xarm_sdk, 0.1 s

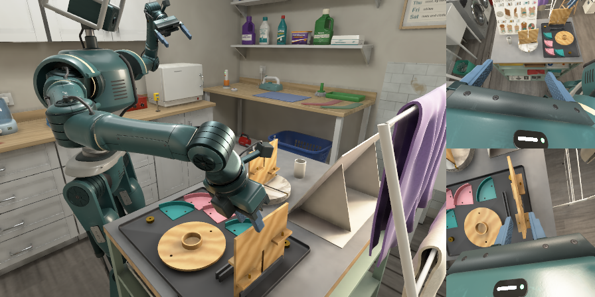R 565 -534 198, 32 33 -89, 73 -68 1, 34. L 276 283 538, 61 -48 -63, -75 -61 -26, 110. Base. Camera 535 -978 532, -5 93 -37, 100 5 -1
right.set_servo_cartesian([564.6, -534.2, 197.5, 179.5, -27.1, 47.2])
right.set_gripper_position(261)
left.set_servo_cartesian([276.3, 283.0, 538.1, -157.7, -47.2, -67.2])
left.set_gripper_position(850)
base.move(0.0, 0.0, 0.0)

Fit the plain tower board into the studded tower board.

right.set_servo_cartesian([566.1, -531.4, 191.5, 179.4, -27.0, 47.2])
left.set_servo_cartesian([276.3, 283.1, 538.1, -157.7, -47.2, -67.2])
base.move(0.0, -0.1, 0.0)
